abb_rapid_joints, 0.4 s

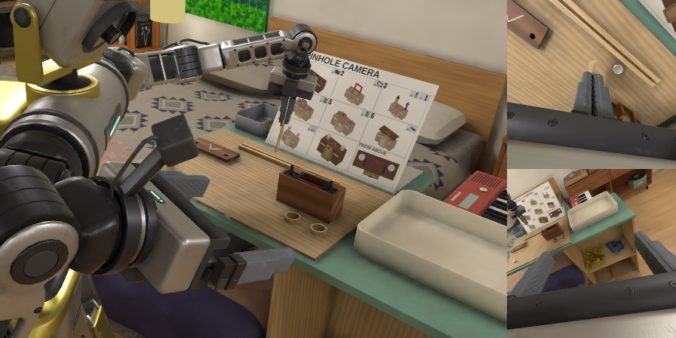R joints -11 62 75 120 -56 90 -6, 291 -366 410, 68 66 -33, 65 -74 -15, 110. L joints 66 66 -46 67 -113 109 68, 436 551 161, -8 7 -99, 96 -26 -10, 3. Torso joints 447. Base. Camera 271 -811 684, 6 89 -44, 100 -3 9
T_ROB_R: MoveAbsJ [-11.4,61.7,75.4,119.6,-55.7,90.3,-5.9], vmax, fine, tool0;
T_ROB_R: g_MoveTo 110.0;
T_ROB_L: MoveAbsJ [65.7,66.4,-46.4,66.8,-112.6,109.3,67.6], vmax, fine, tool0;
T_ROB_L: g_MoveTo 2.9;
Set_torso [447.0];
Set_base [0.0,0.0,0.0];

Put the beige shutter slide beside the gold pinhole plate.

T_ROB_L: MoveAbsJ [64.9,67.1,-45.0,71.3,-106.1,106.1,45.1], vmax, fine, tool0;
T_ROB_L: g_MoveTo 0.0;
